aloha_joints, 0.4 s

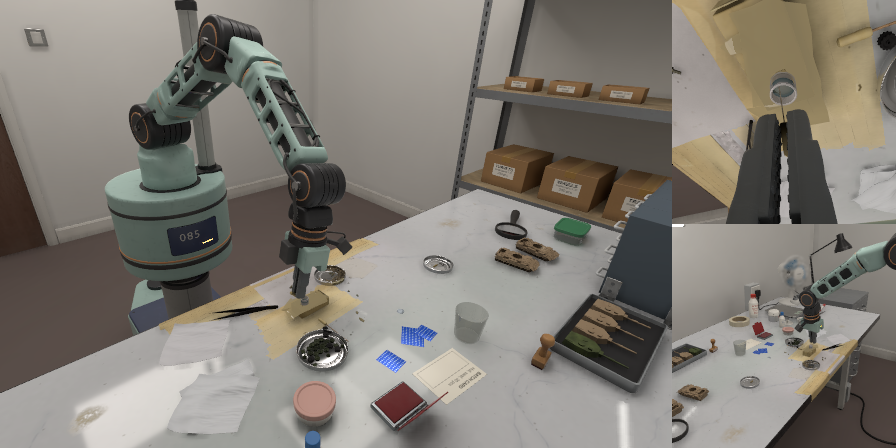R joints -11 54 -14 76 1 53 101, 686 -11 31, -3 -19 -98, 99 -15 0, 5. Torso joints 34. Camera 1166 -352 484, -66 60 -44, 66 75 2
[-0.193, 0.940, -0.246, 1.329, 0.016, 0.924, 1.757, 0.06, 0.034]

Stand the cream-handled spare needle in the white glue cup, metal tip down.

[-0.193, 0.945, -0.246, 1.321, 0.016, 0.929, 1.757, 0.00, 0.034]
